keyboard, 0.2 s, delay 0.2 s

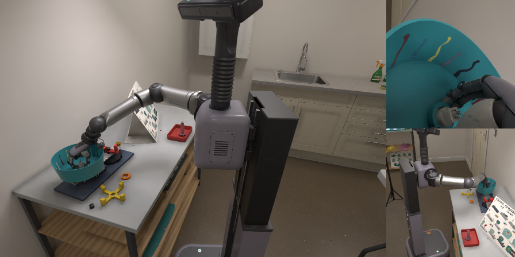R -466 591 733, -1 100 1, -91 0 -42, 29, tips 13 18 104, 20 60 105, 5 60 105, -8 36 47. Base. Camera 688, 2 47 88, 100 -3 0

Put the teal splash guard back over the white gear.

> d1 z7 thumb 0 -3 0 index 0 3 0 middle 0 3 0
